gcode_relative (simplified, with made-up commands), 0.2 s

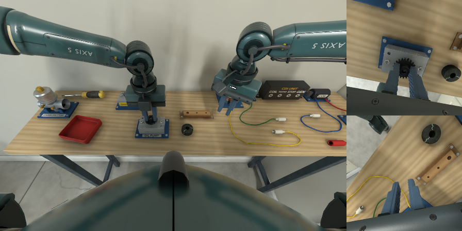R 405 -168 1009, 1 0 -100, 58 81 0, 17. L 404 78 973, -1 0 -100, 0 -100 0, 19. Base. Head 0 50. Camera 105 0 1335, 64 0 -76, 0 -100 0

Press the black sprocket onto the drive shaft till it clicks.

T2 G91 G1 X-0.1 Y0.7 Z-5.6 A0.0 B-0.2 C0.0 S0.0
